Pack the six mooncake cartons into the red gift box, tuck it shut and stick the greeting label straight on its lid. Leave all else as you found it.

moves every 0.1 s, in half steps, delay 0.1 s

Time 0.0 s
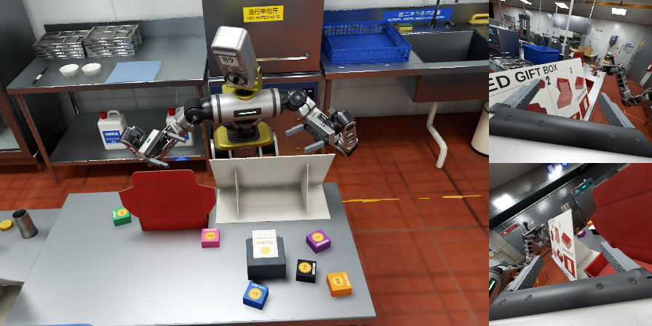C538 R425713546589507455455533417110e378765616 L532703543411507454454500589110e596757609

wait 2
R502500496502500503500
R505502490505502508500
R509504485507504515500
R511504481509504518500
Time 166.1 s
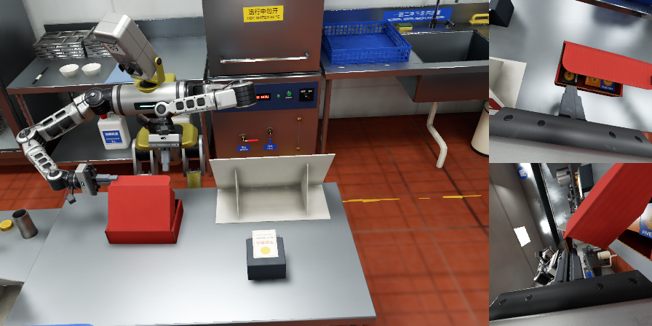C538 R376719519600500496500600503002e275714577 L416722531497582443400500505000e488665564

R498482482534502497500
R500484481534502497500 L500500500
R499484479535502499500
R499484479535502499500
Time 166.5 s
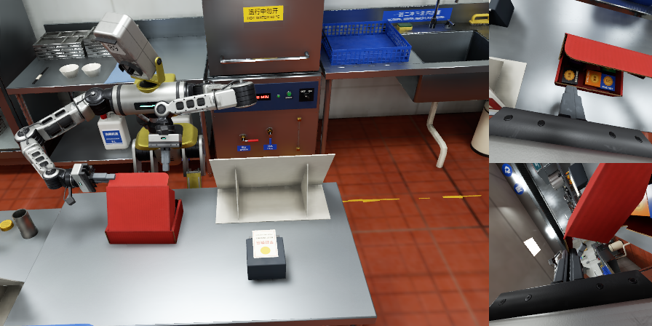C538 R376714515600500496501596528002e276711574 L416722531497582443400500505000e488665564

R498486478535502499500e504482488
R498488478535502499500e504480488
R499488477535502499500
R498488475535502499500
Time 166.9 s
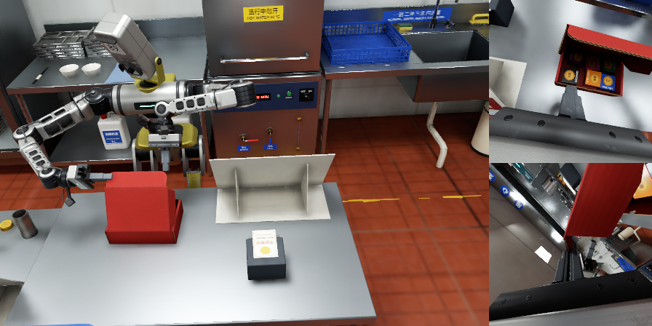C538 R375710511600500496502584555002e278706570 L416722531497582443400500505000e488665564

R498490475535502499500
R498492475535502499500
R498492475535502499500
R498494475535502499500
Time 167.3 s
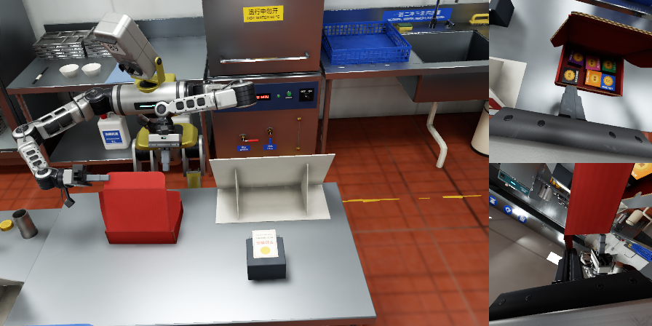C538 R375707505600500496503567575002e280703567 L416722531497582443400500505000e488665564

R497494473535502499500
R496496472535502499500
R496498472535502499500
R496498472535502499500
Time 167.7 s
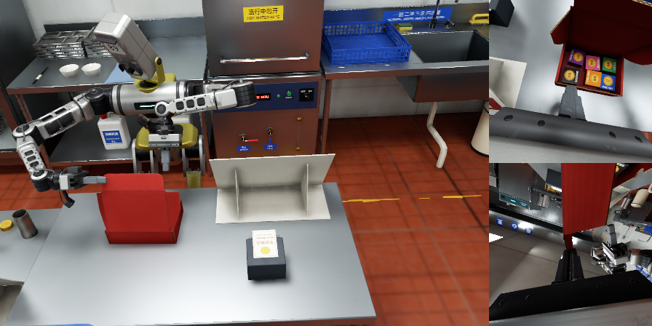C538 R375704500600500496503545589002e283701563 L416722531497582443400500505000e488665564

R497500473532502498500
R498504482521502499500
hold
hold
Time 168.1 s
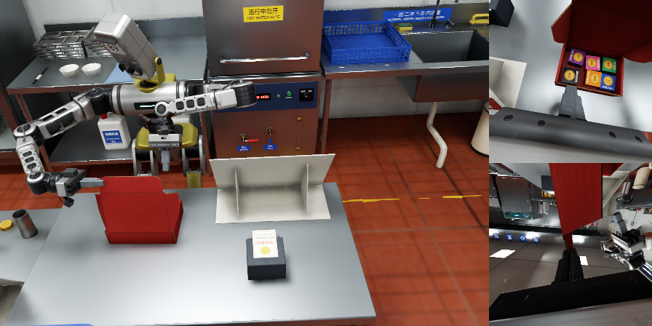C538 R375703496600500496504528596002e285700561 L416722531497582443400500505000e488665564

hold
R497506488516502499500
R495504474529502498500
R497504469535502499500
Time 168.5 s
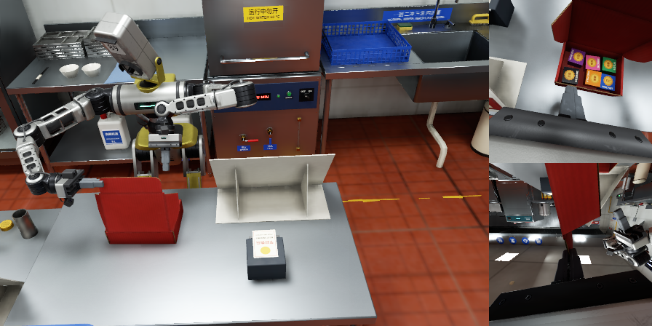C538 R375702494600500495504520598002e286699561 L416722531497582443400500505000e488665564

R498506471535502499500
R496508472534500497500
R495510470534502497500
R498512471535502499500
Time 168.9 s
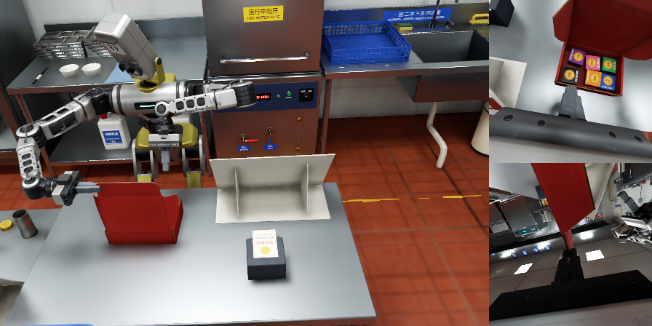C538 R374702488600500496504494600002e290698557 L416722531497582443400500505000e488665564

R498512471535500499500
R495514474532500498500
R496514479529502498500
R498514485525502498500
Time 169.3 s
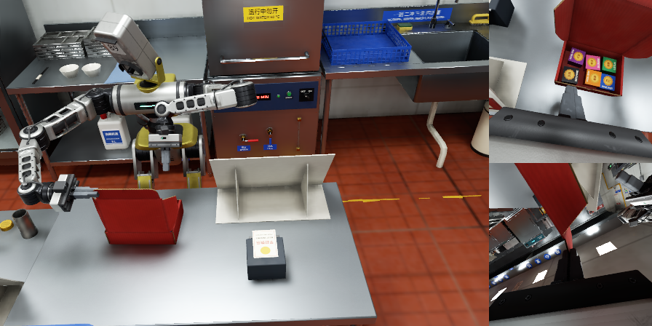C538 R374702482600500495504466594002e296696552 L416722531497582443400500505000e488665564

R499514491522500500500
R498514494521500499500
R497514495521500499500
R497514495521500499500e505496497
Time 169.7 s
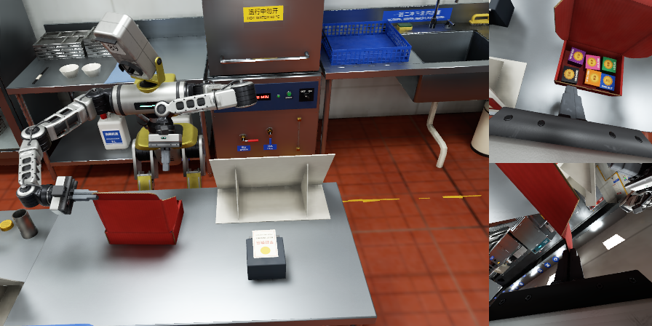C538 R374703480600500495504453588002e298696552 L416722531497582443400500505000e488665564

R497514495521500499500
R498516494522500500500
R500514496517500501500
R498510504496500500500
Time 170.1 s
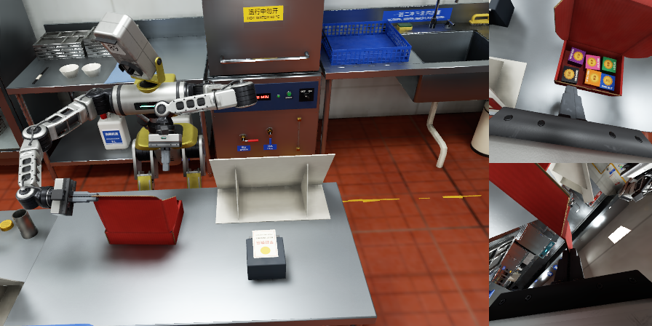C538 R374703479600500495504439579002e299695550 L416722531497582443400500505000e488666564

R498506511475500502500
R499506513466500503500
R500506514463500502500
R498506515462500503500
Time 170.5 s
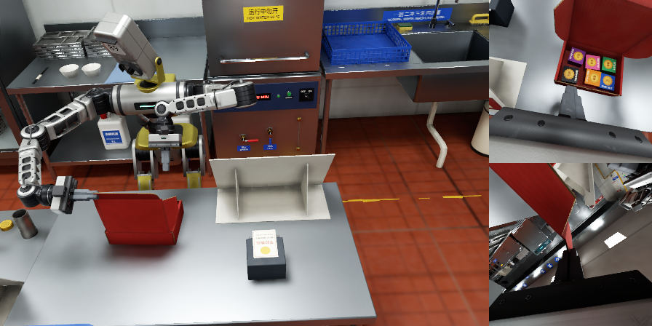C538 R374703481600500495504454589002e297695552 L416722531497582443400500505000e488666564

R498508515462500503500
R498508515463500502500
R500510514464500504500
R500510514464500504500
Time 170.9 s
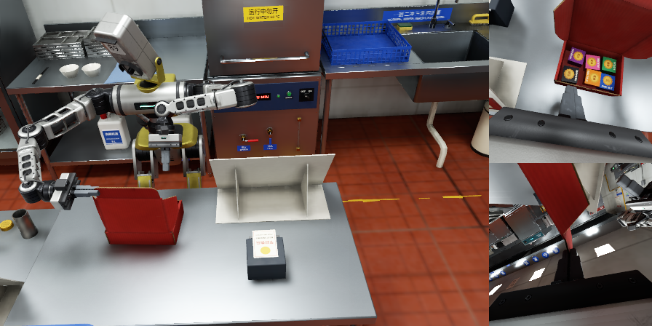C538 R374702485600500495505480598002e294696554 L416722531497582443400500505000e488666564

R497510514466500503500
R498510508478498502500
hold
R497512499498500501500
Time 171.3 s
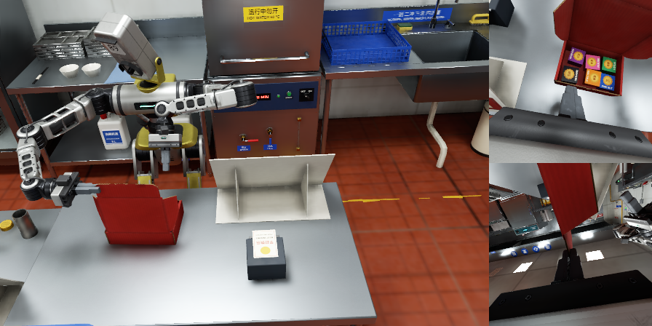C538 R374702487600500495505500600002e291697556 L416722531497582443400500505000e488666564

hold
hold
R497506499 L497518481500504500500
R497504499 L494536461500508500500e501520490
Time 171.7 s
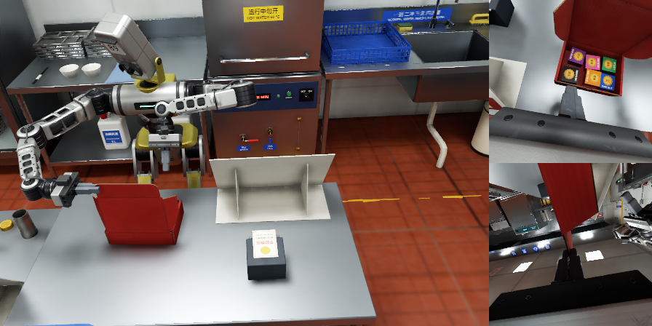C538 R374702487600500495505500600002e291697556 L415723530497582443400500506000e488667563

R497502499 L492550446500512500500e499528487
L490558440500514500500e496536483
L491562437500514500500
L490564440500514500500
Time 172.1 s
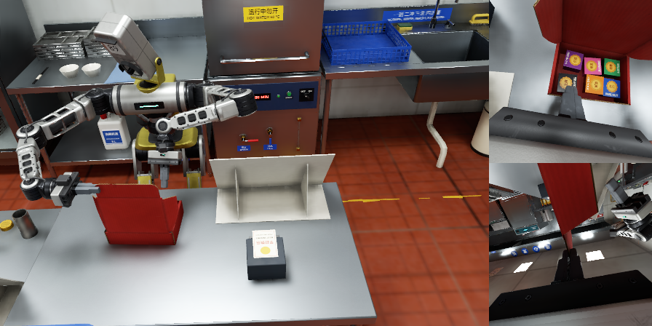C538 R374702487600500495505499600002e291697556 L414734518492582443401500514000e488672561

L493570455498510501500
L497574473
L499564487500502500500e490532488
L498550494
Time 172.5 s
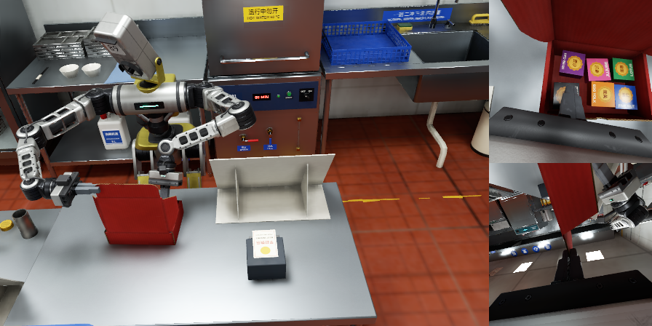C538 R374702487600500495505500600002e291697556 L413749510489582444402500520000e486682557

L499538498
L500528500
L496516498
L493514493
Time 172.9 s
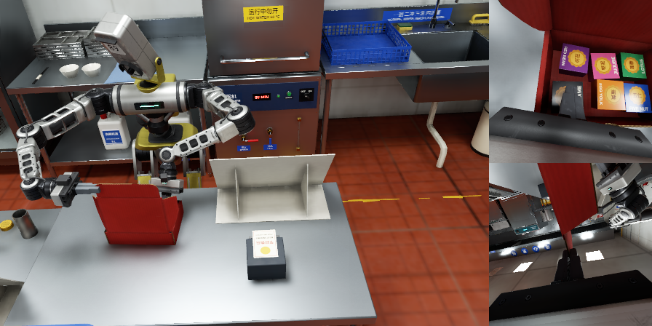C538 R374702487600500495505500600002e291697556 L412755509489581443402500520000e485686555

L491514489
L491512489
L493496493
L489482498
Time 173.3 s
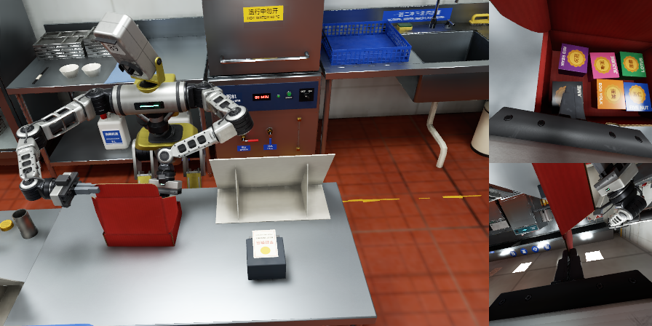C538 R374702487600500495505500600002e291697556 L411755508489582444402500520000e483686554

L461478501500502500500e470484486
L431486506500504500500e441488474
L414494507500506500500e431500470
L413498506e423504473
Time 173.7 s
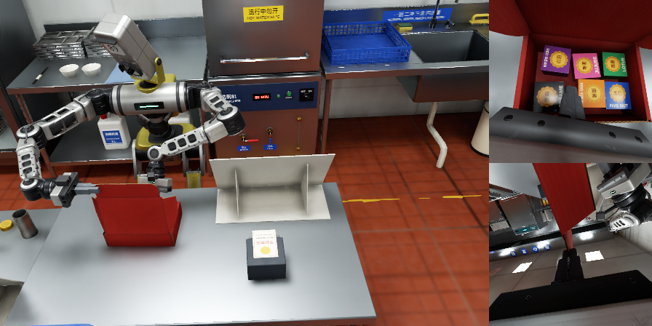C538 R374702487600500495505500600002e291697556 L397752508487582444403500523000e473684550

L414500507498504501500e424506477
L416500509498506501500e430508483
L433506507500504500500e440510488
L456518505e455512493
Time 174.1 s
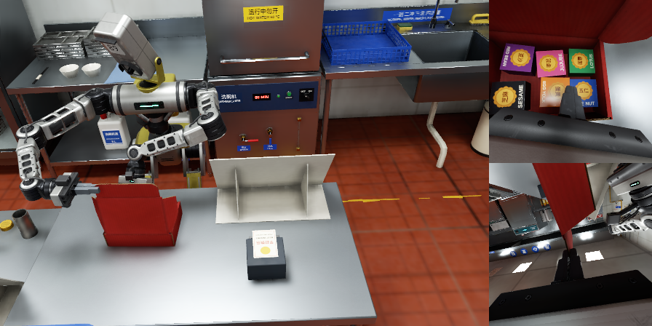C538 R374702487600500495505500600002e291697556 L380752510486582444403501526000e457686545

L478524502501502502500
L494524502
L506516498
L512514500
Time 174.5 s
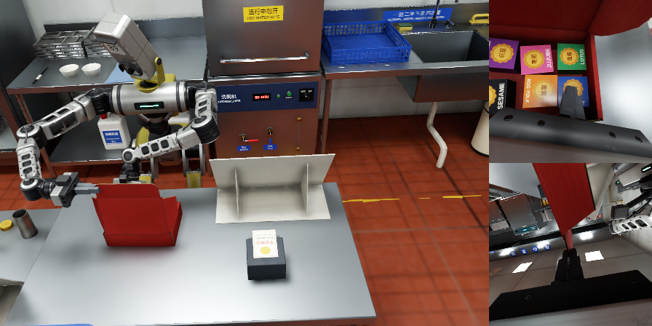C538 R374702487600500495505500600002e291697556 L377755510484582444404500527000e454688545

L513514499
hold
hold
hold
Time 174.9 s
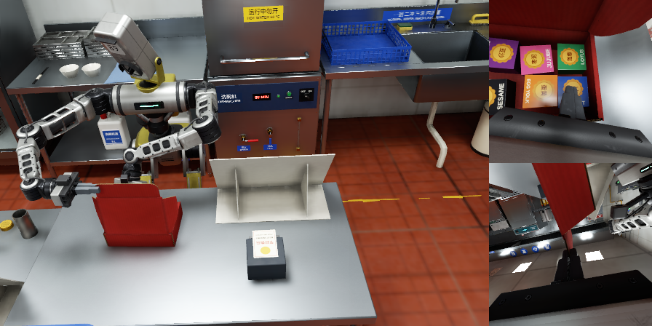C538 R374702487600500495505500600002e291697556 L377755510483581444404499527000e455688545

hold
R501500497
R500500496
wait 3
L516514499
L522514498
